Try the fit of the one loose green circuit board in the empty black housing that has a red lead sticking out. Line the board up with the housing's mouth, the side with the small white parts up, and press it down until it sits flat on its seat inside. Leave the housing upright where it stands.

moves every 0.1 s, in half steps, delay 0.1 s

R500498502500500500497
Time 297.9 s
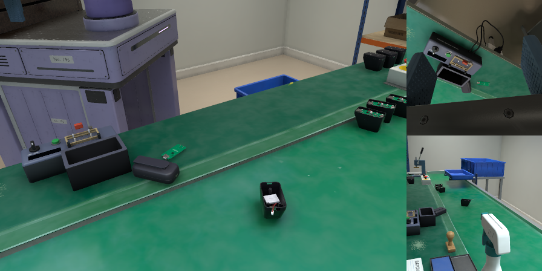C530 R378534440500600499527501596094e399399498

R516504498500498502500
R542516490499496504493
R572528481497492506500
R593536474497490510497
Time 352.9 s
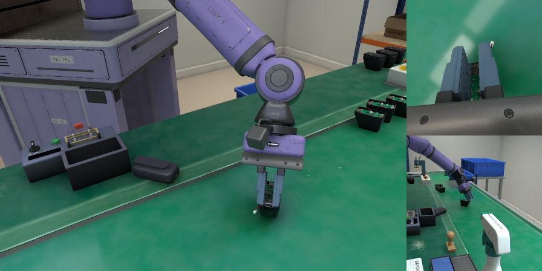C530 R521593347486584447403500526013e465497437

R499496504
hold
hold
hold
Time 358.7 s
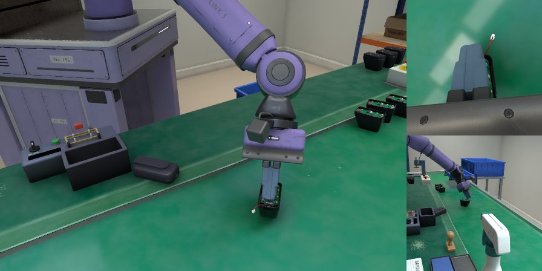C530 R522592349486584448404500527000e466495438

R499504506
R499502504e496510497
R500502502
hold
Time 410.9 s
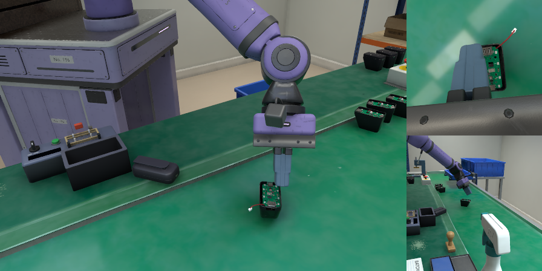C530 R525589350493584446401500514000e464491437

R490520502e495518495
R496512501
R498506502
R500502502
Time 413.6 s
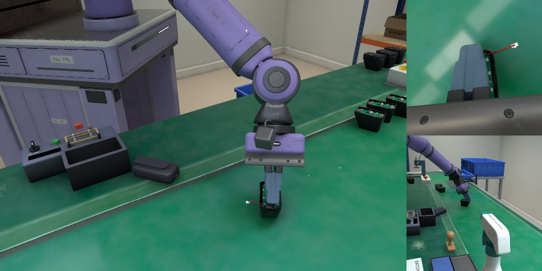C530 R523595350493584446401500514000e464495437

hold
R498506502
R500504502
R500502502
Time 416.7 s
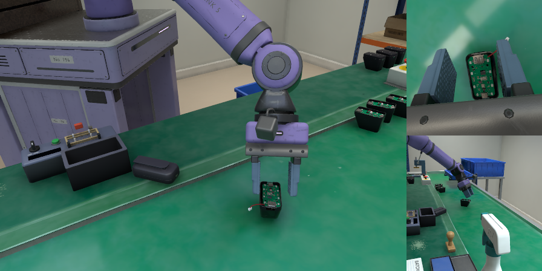C530 R524586348493587450401500514067e462492436

R515436508496500501527e499464506
R521436509e503470507
R523446512500500500500e507476507
R517460509
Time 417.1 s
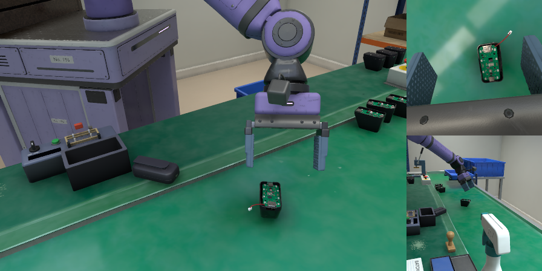C530 R528574350493586449401500514094e462484438

R511474506
R506488503
hold
hold
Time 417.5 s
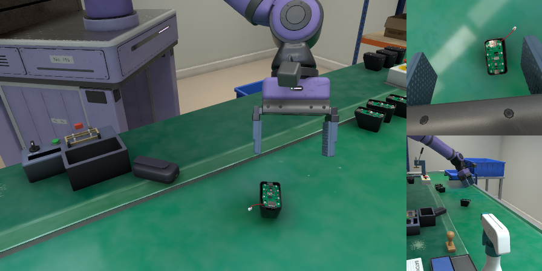C530 R530571350493586449401500514094e463483439

hold
hold
hold
hold
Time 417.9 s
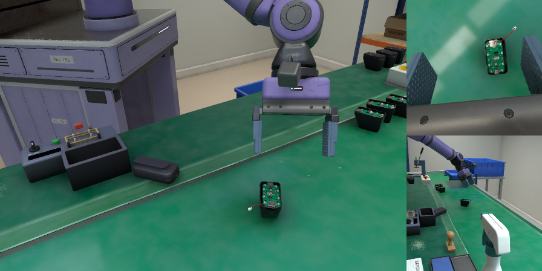C530 R530571350493586449401500514094e463483439

hold
hold
hold
hold
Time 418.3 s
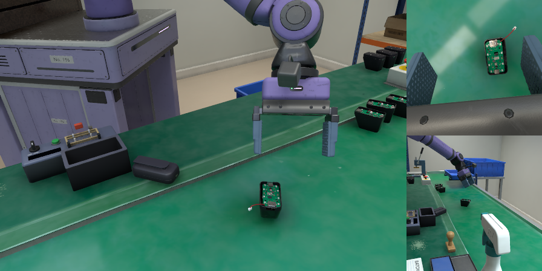C530 R530571350493586449401500514094e463483439

done
